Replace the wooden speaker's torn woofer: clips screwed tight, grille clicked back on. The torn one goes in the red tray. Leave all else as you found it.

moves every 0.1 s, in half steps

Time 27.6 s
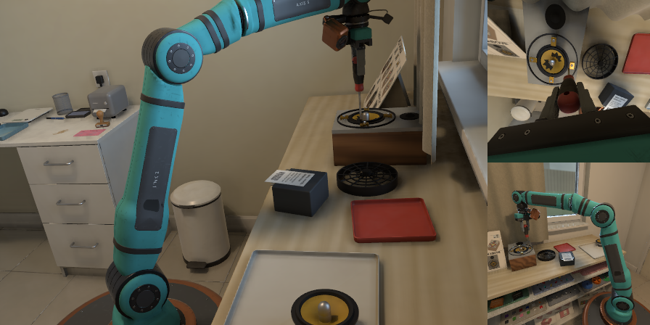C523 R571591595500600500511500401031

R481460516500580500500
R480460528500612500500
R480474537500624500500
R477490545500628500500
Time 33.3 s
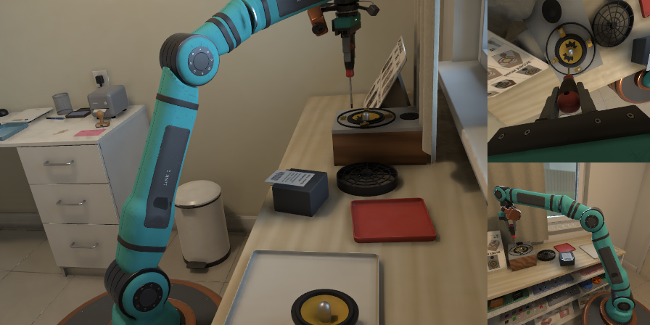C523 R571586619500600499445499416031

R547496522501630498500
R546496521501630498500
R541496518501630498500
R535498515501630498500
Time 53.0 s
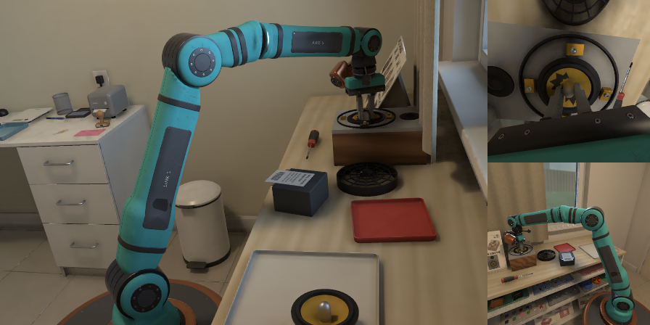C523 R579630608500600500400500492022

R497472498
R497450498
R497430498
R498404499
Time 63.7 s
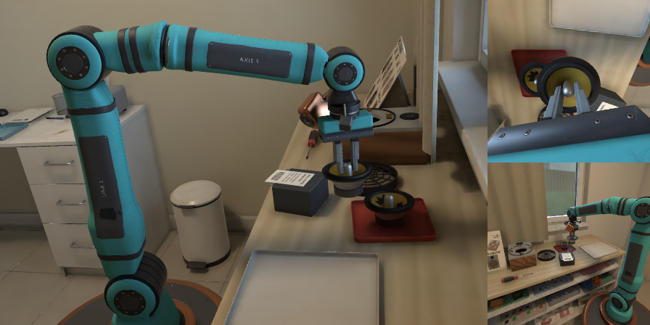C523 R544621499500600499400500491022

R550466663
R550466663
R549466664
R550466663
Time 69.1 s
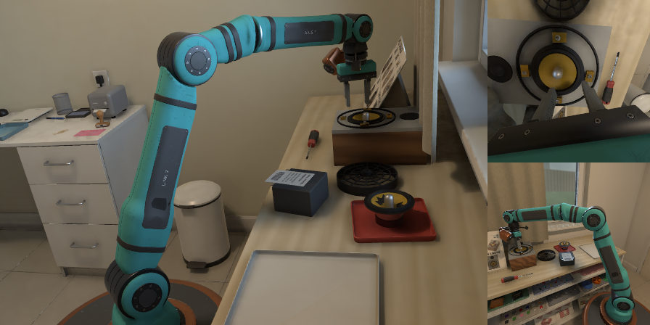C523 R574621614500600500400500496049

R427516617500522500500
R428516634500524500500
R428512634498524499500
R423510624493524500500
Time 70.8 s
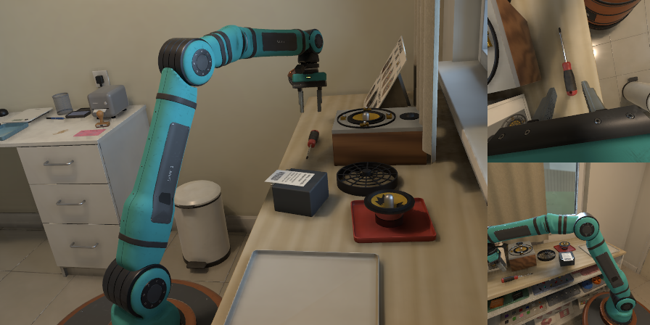C523 R540633648493596471403500524049

R500544500491502504500
R502578501483504504500
R503600502480504506500
R502600501481502504500
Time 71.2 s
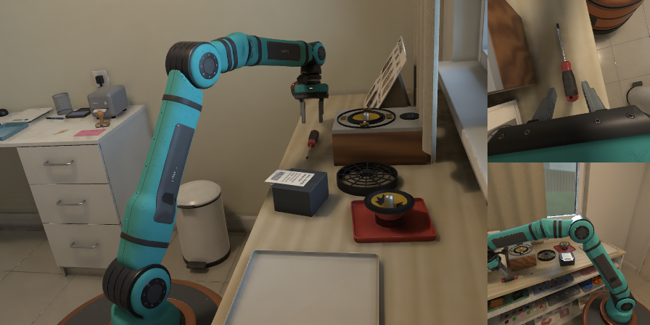C523 R541646649490592463403500526049

R502592501486502503500
R498572499
R498554499
R498530499
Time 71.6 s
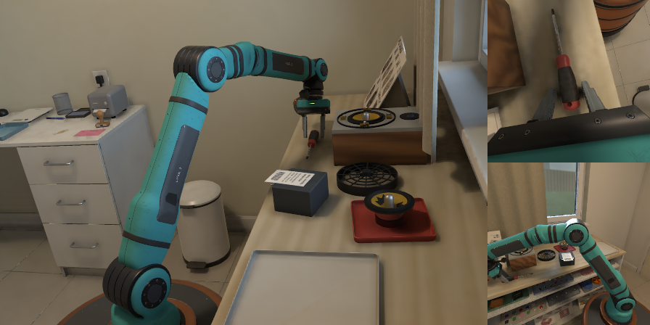C523 R541658649489590459404500527049

hold
R498502499
hold
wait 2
R498498499500500500495
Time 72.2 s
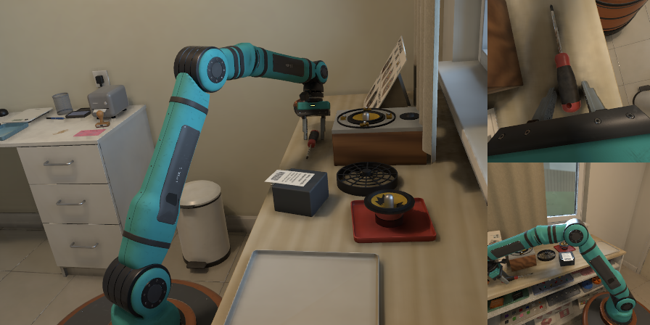C523 R541659649489591459404500527049

hold
hold
R498496499500500500495
hold
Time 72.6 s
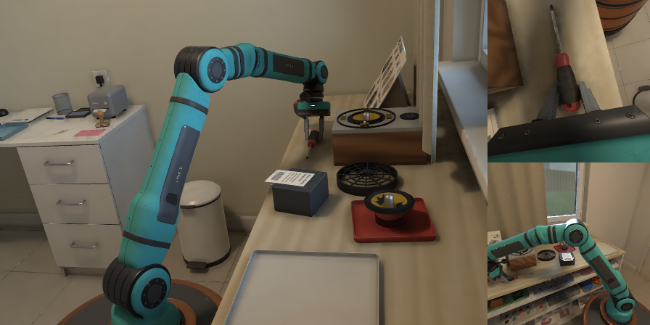C523 R541659649489591459404500527039

R498496499500500500495
hold
R498498499500500500495
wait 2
R497494501
R497488501500500500505
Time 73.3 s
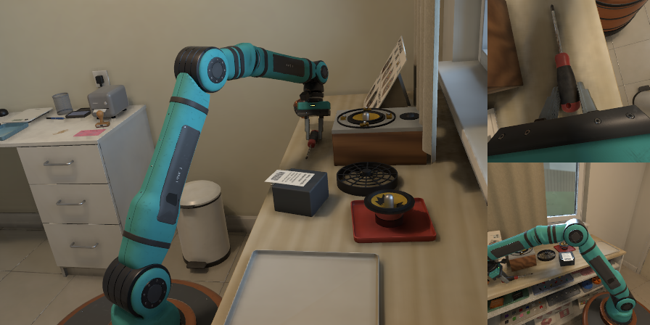C523 R541659649489590459404500527033

R497474501508498498500
R498456499520496494500
R499438497537494490500
R498424496548494487500
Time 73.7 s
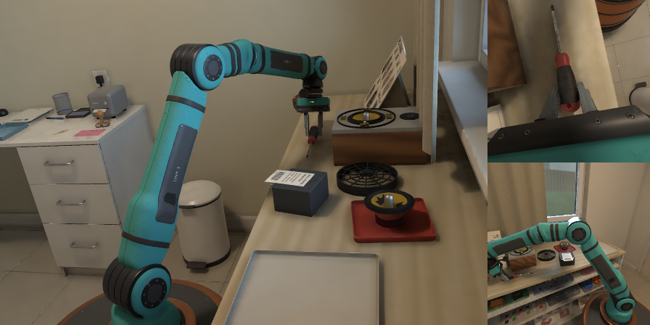C523 R541654649491594467403500525033

R498416496555492487500
R498410496561490486500
R499406494565490486500
R497404493571488485500
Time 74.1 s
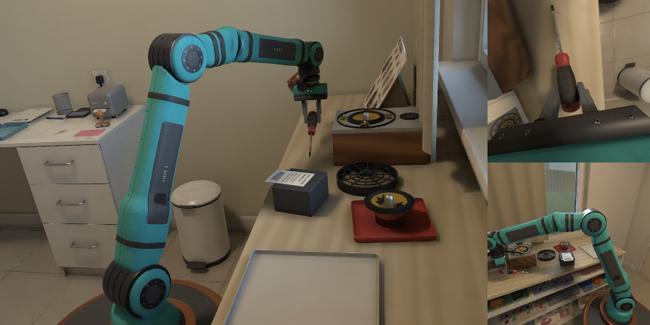C523 R541641649499600498402500520033

R496404491574490487500
R496408491577490486500
R497416489578490488500
R496426491577490489500
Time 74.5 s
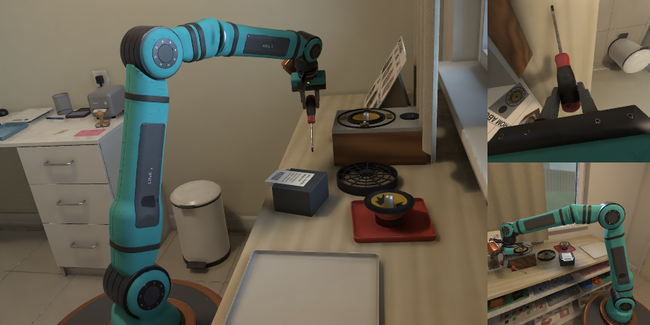C523 R540627648505592538401500514033

R497438489576492491500
R497448489574494492500
R496460491571496492500
R496470491565498493500
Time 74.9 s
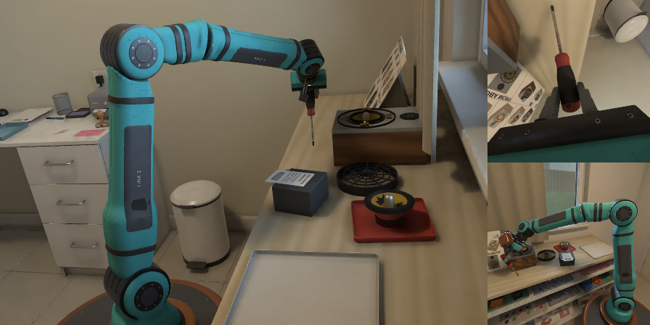C523 R540619646506572569400500509033

R498484492560500495500
R499496494553502495500
R500508496541502495500
R501516498525502497500
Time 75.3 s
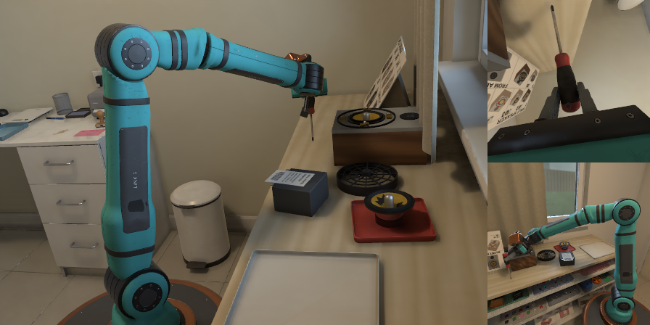C523 R540617645508546589400500509033

R499518497
R497512493503500499500
R495506485496500500500
R496510476487500502500
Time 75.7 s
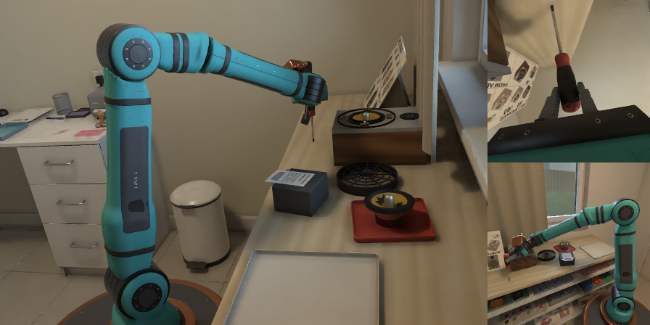C523 R540619645509538592400500510033

R495512471475500503500
R496512472460498503500
R495512478446498504500
R497510486433500505500
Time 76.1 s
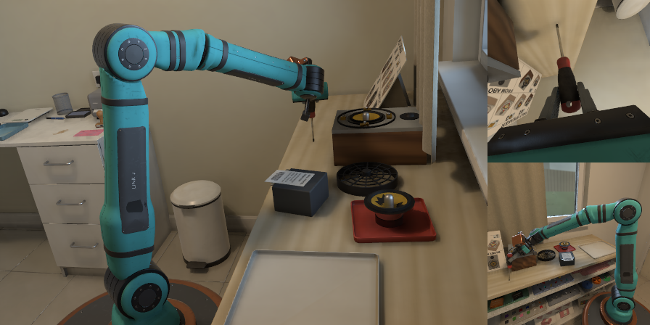C523 R540620641508550586400500509033

R497508489426500506505
R499506490423502506500
R499504490423502506500
R499504490426502506500
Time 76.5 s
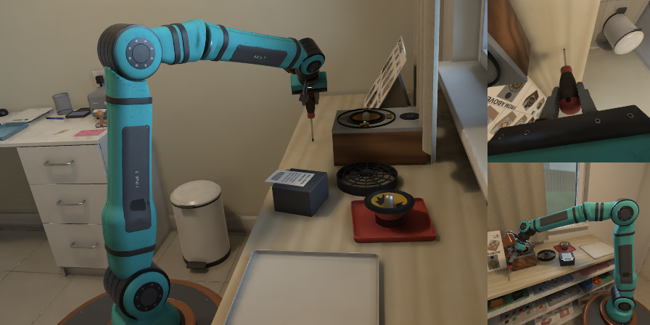C523 R539622639504582557400499509032

R499502490431502504500
R501500491441500504505
R500500493457500501500
R499498494474500500500
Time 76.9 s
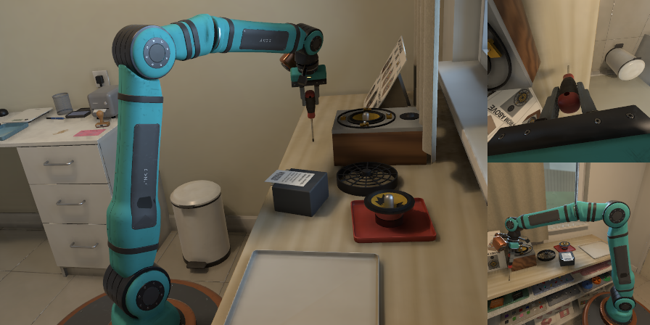C523 R539623638502596527400500509032

hold
hold
hold
R498476499497500501490
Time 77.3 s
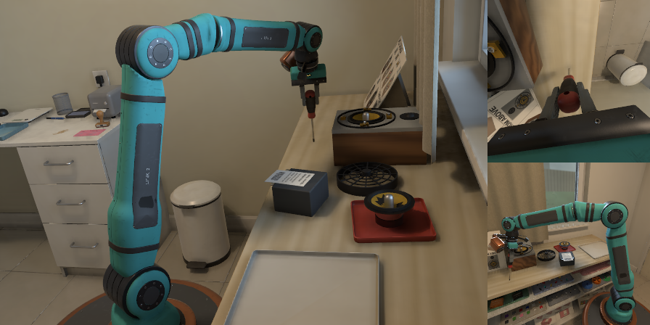C523 R539623638502597522400500509031

R498450499
R497408498494500501500
R497376498493500500500
R499356494491496499500
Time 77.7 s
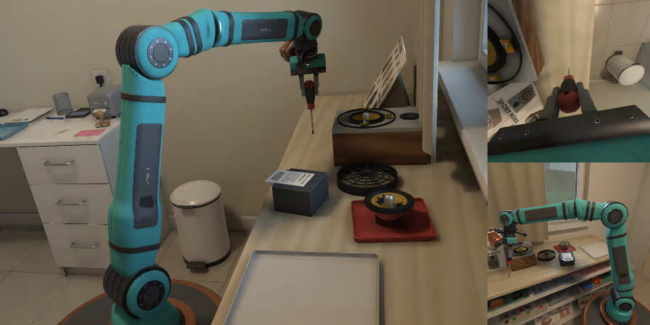C523 R539612638502598520400500509031

R505358492491492499500
R519380481487478499500
R533408469484462499500
R556440455479440496500
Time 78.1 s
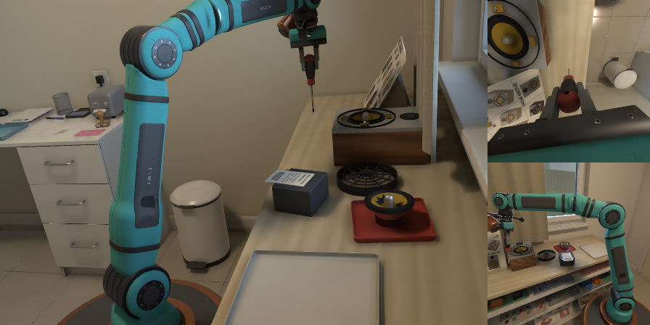C523 R542592635501599513400501500031

R575464440477422495500
R593474430480406495500
R602472422483398497500
R611464420489392498500
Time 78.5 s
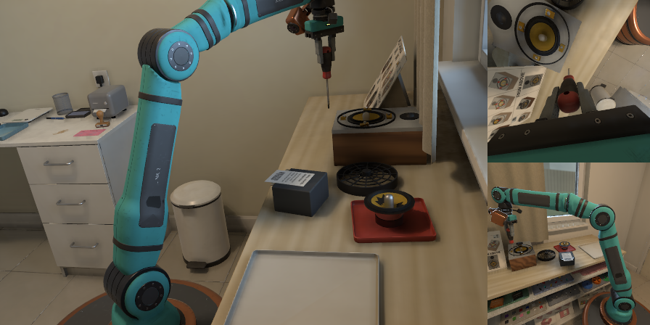C523 R553587627500600503408501461031

R616458416494388499500
R618454416498386499500
R618458416498386499500
R617466417498390499500
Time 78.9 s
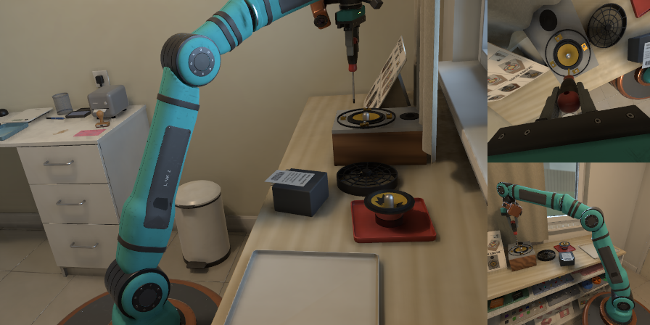C523 R574579613499600500455500411031

R613480420499396497500
R596496433501412498500
R572510448500434500500
R544526466498458499500
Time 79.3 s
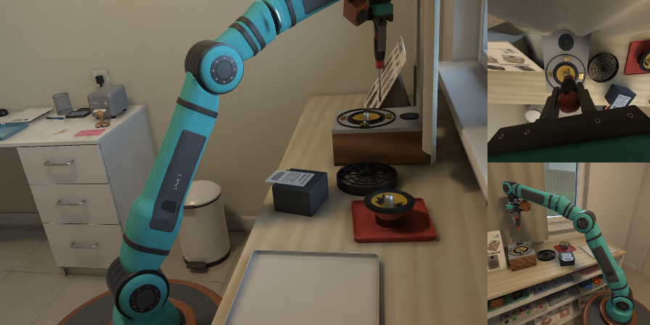C523 R589577602500600501501501400031

R523538481498476499500
R508532491
hold
hold
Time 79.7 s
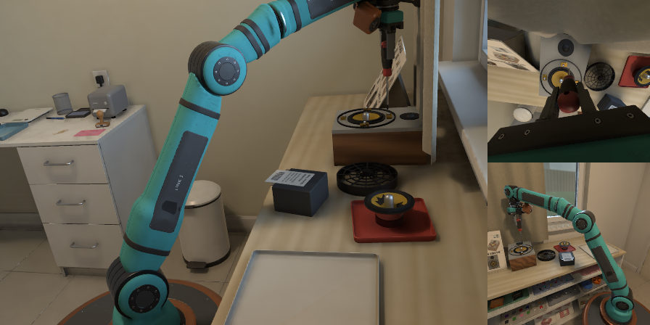C523 R594583599500600500515500401031

hold
hold
R498512496500488500500
R499526494501480498500
R499536494501480498500
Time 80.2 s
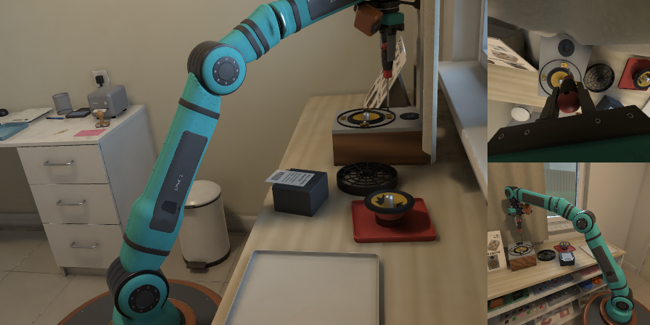C523 R594585599500600500520500402031

R498536496
R497526501500494500500
R500518504
R499508509
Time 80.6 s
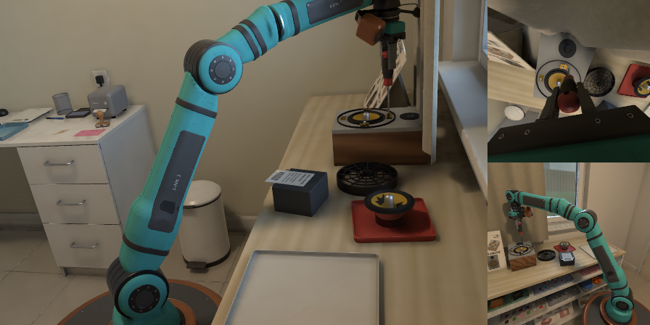C523 R594591599500600500525500403031

R502500513
R500494512
R499492506
R498490503
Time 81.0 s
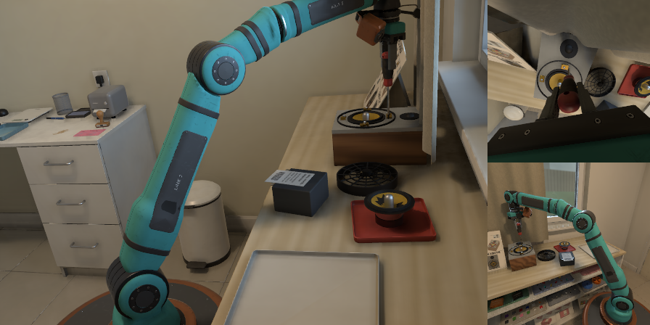C523 R594591601499600499526499403031

R496486502
R493486503
R488490504
R486494508
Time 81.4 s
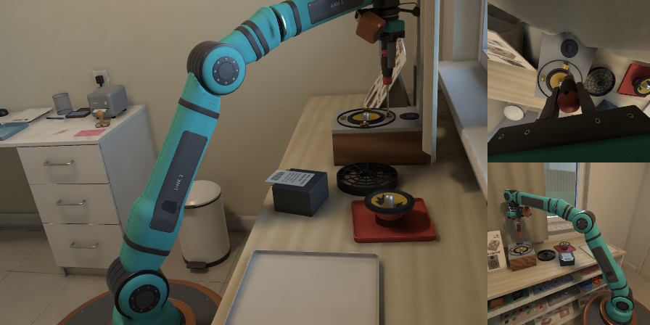C523 R594590601500600499526499403031

R485494509
R481494504
R479494496
R483494482
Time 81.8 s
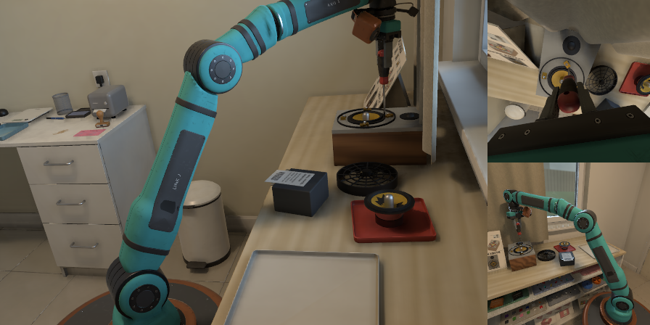C523 R591590602500600500525500403031

R492496471
R511498471
R524498477
R530500493
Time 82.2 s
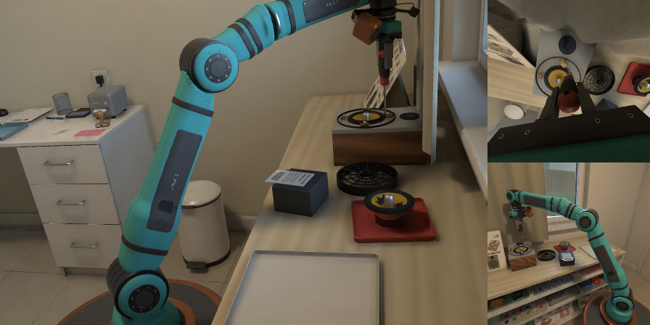C523 R592590598500600500526500403031

R526500507
R510498518
R492498521
R481494519
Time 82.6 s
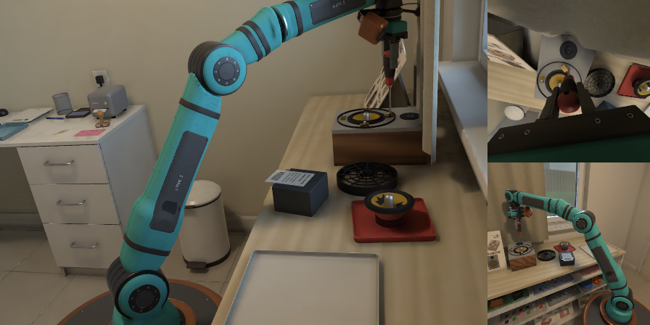C523 R595590600500600500526500403031

R478494517
R484496511
hold
hold
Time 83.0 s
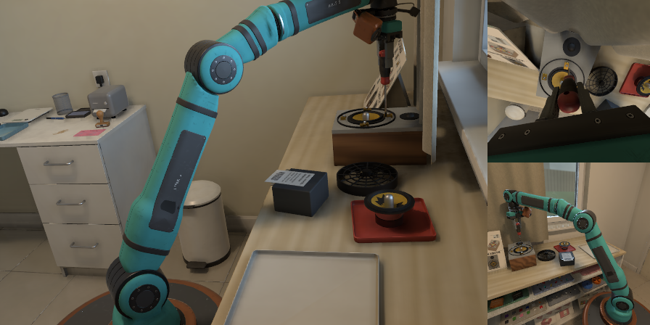C523 R593590602500600500525500403031

hold
R497484498
R498472499
R507470504
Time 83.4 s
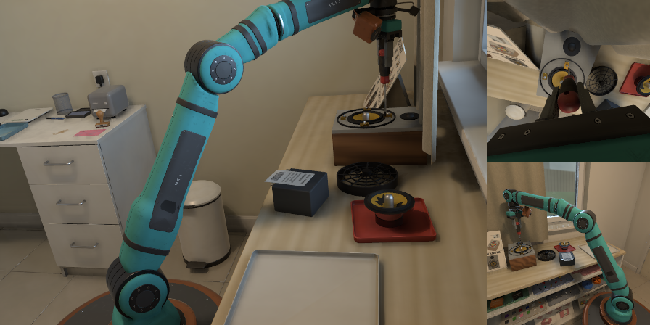C523 R592589602500600500526500403031

R517480511
R517492511
R512500507
R502502504
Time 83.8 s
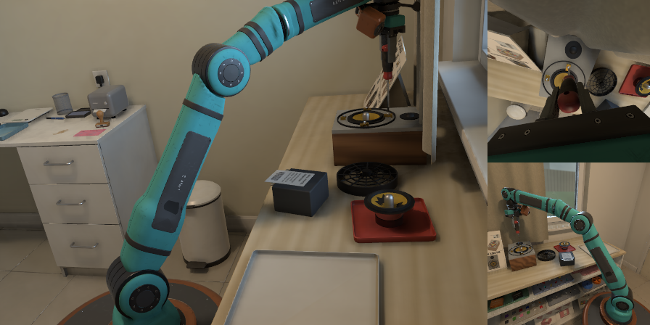C523 R595587604500600500526500403031

R497502501
R496504500
R497506498
R498508499
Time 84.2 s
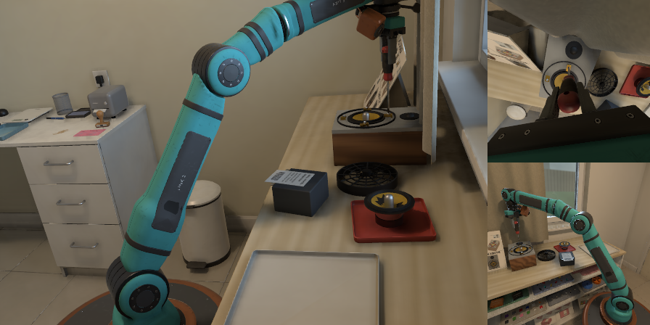C523 R595588604500600500526500403031

R498508499500508500500
R498506499500544500500
R499506497500584500500
R498506496500618500500
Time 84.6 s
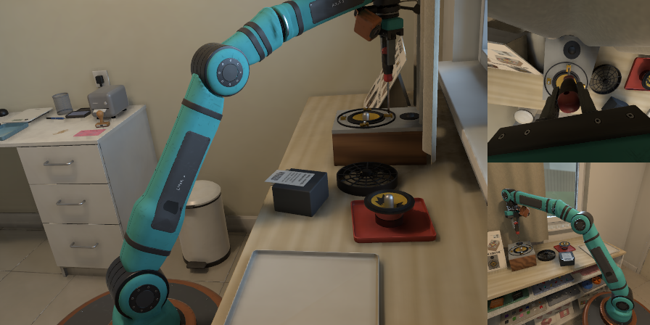C523 R595589604501600500515500401031

R498504496502632501500
R498504496502636501500
R498504496502638501500
R497504498500638500500
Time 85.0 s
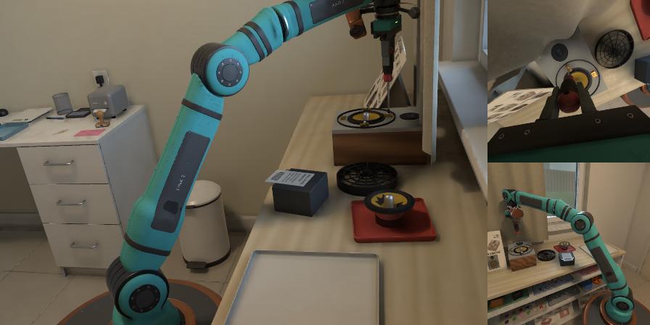C523 R595589604500600500438500421031

R497504498500638500500
R497504498500638500500
R497502498500630500500
R497492498500590500500
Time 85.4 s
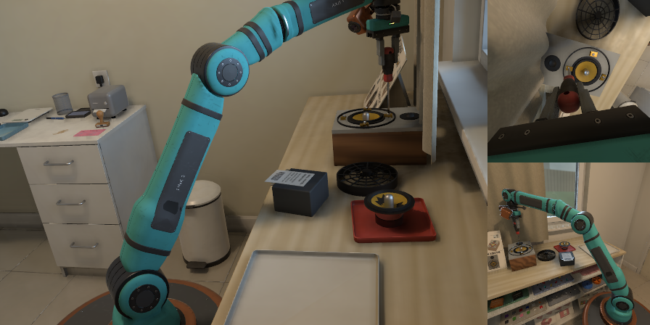C523 R595589604500600500401500485031

R497482498500536500500
R497480498500468500500
R497482498501416498500
R498490499501384498500
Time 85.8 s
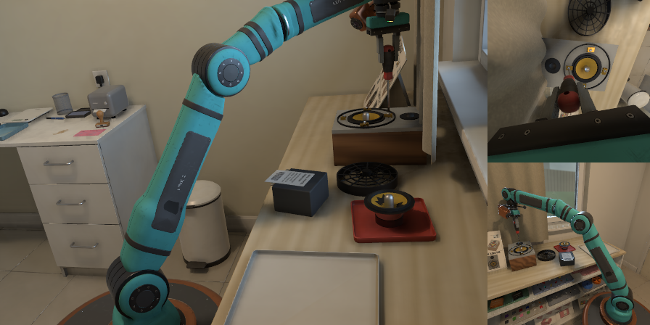C523 R595587604500600500401500486031

R500494500500372500500
R500496500500370500500
R500496500499368502500
R497496501500368500500
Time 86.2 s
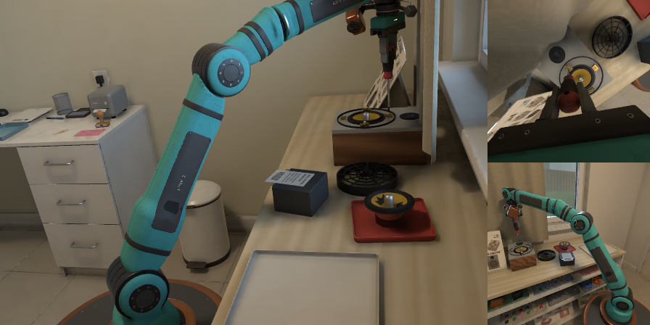C523 R595587604500600500435500424031

R497496501500368500500
R497496501500368500500
R497498501498374499500
R497500501498408499500
